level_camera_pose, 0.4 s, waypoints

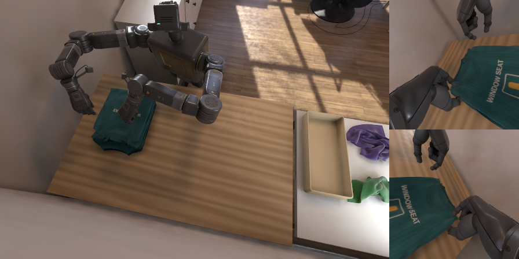R -520 870 495, -1 100 6, 40 6 -92, 15, tips 15 25 124, 15 68 126, 6 43 74, -10 40 66, -22 39 60. L -319 872 450, 4 100 4, 77 -6 64, 16, tips 15 -25 124, 15 -69 126, 6 -44 75, -10 -40 66, -21 -39 60. Base. Camera 1070, -1 92 40, 100 1 0
R370718374499600506540506408015t500500500i500500500m500500500r500500500l500500500 L420718363504600504577494564016t500500500i500500500m500500500r500500500l500500500 B500500500

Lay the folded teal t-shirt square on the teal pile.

R373731354504600497577495437015m500500499r500500499l501500500 L412731345495600499597505523016
